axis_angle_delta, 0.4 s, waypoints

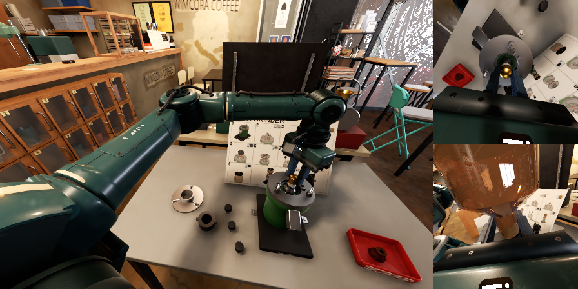R 478 -301 313, 17 98 1, 98 -17 0, 42. L 486 -5 202, 0 0 -100, 64 77 0, 24. Base. Head 29 35. Camera 107 42 530, 72 39 -57, 48 -88 0

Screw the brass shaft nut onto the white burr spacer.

right position: 0.0 0.0 0.1; rotation: 0.59 -0.46 -0.66 0.4; gripper: 3.2
left position: 0.0 0.1 -0.2; rotation: 0.00 0.01 1.00 46.6; gripper: 3.9
base: 0.0 0.0 0.0
head: -0.8 -0.8
